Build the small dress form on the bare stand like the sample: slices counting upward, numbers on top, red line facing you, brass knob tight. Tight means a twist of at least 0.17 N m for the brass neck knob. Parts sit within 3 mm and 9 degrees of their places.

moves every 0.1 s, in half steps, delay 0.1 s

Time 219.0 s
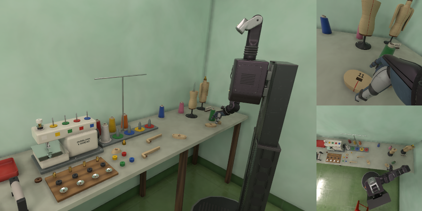C518 R618641617455589495484498599052t513496605i513583605m505537562r492534556l482533549e654546625

R479534497
R470546497t500504500i500496500
R475540496t500504500i500496500
R485524498t500504500i500496500
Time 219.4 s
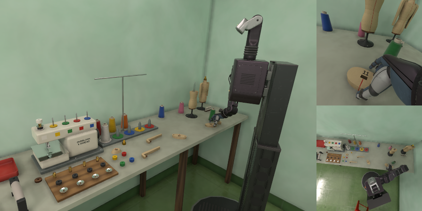C518 R614648617455589495484498599045t513500605i513578606m505537562r492534556l482533549e651551625

R495510497500500500500t500504500i500496500
R499502498500500503500t500503500i500496500
Rt500503500i500496500
R500500500500498503500t500503500i500496500
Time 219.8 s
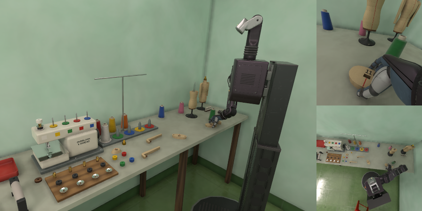C518 R613650617453588495484498599038t513504605i513572606m505537562r492534556l482533549e649555624

R500500500500500503500i500501500
R500500500500500503500t499504500i500496500r500500499
R499500498498500504500t500509500i501489500m500500498r500500498l501500499
Rt500514499i501484498m500500497r500500497l501500498
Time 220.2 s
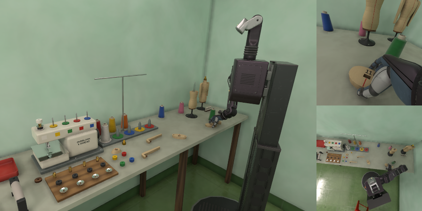C518 R613650617451587494484498599036t513505605i513571606m505537562r492534555l482533549e649555624

hold
Rt500516499i501485498m500500497r500500498l500500498
Rr500500498l500500498
Rm500500497r500500498
R499494498501498502500r500500498l500501498
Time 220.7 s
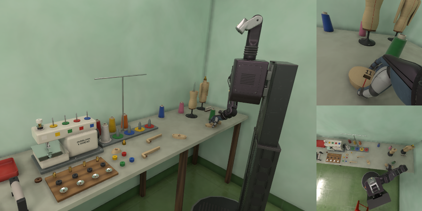C518 R613650617451587494484498599035t513506605i513570605m505537558r492534552l482533546e650555624

R493466504501490502500
R482434510500478500500t501517499m500500498r500500498l500501498
R464412523500458500500
R450406531500440500500
